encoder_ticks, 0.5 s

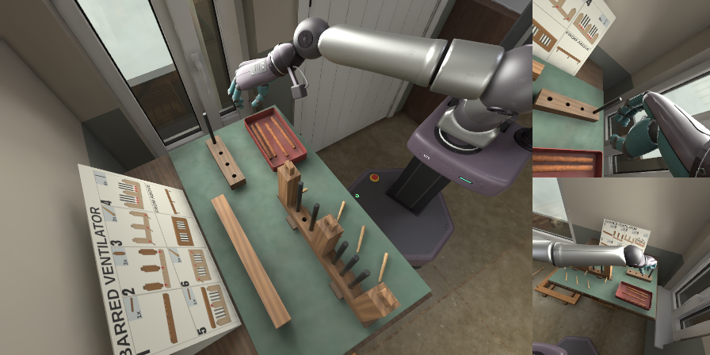R joints -3 45 -80 85 72 42 -54, 494 -445 217, 0 -31 -95, 77 -60 20, 22, tips 15 28 124, 24 65 125, 6 65 125, -10 40 66, -21 39 59. Torso joints 557. Base. Camera 812 0 707, -33 -42 -85, -72 69 -6
2011,2564,1142,3014,2866,2525,1429,22,15,28,124,24,65,125,6,65,125,-10,40,66,-21,39,59,557,0,0,2048

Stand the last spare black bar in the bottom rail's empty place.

2070,2601,1142,2927,2888,2573,1477,22,15,29,124,24,66,125,6,65,125,-9,40,66,-21,39,60,558,0,0,2048
